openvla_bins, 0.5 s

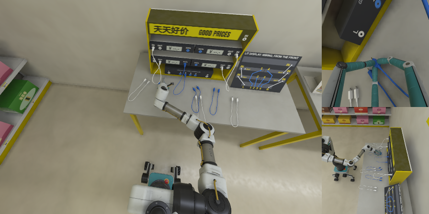R 24 -210 1152, 5 -40 91, -3 91 41, 7, tips 0 -7 198, 12 4 199, -9 4 199. Base. Camera 959, 0 -45 -89

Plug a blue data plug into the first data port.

135 120 103 131 135 126 14 128 133 125 119 124 123 137 124 123 128 128 128
